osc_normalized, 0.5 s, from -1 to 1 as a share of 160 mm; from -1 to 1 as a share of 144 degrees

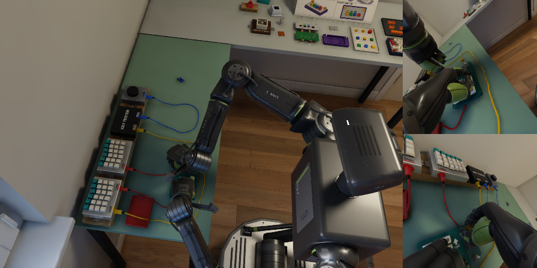R 495 -166 46, 2 -2 -100, 71 -71 3, 15, tips 24 30 124, 23 58 124, 5 60 125, -9 40 60, -21 40 54. L 438 -75 12, 1 -11 -99, -7 99 -11, 0, tips 33 -78 94, 28 -111 121, 6 -40 64, -10 -38 59, -22 -38 55. Base. Camera 380 390 1140, 3 -55 -84, -99 -12 4

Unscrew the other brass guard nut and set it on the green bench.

[-0.009, 0.001, 0.002, 0.013, -0.003, 0.397, 1.00, 0.004, 0.006, 0.001, 0.003, -0.009, 0.003, 0.000, -0.009, -0.001, -0.006, 0.010, -0.011, -0.001, 0.004, -0.007, 0.001, -0.005, -0.001, 0.000, 0.000, 0.000, 1.00, 0.000, 0.000, 0.000, 0.000, 0.007, 0.000, 0.000, 0.000, 0.000, 0.000, 0.000, 0.000, 0.000, 0.000, 0.000, 0.000, 0.000, 0.000]
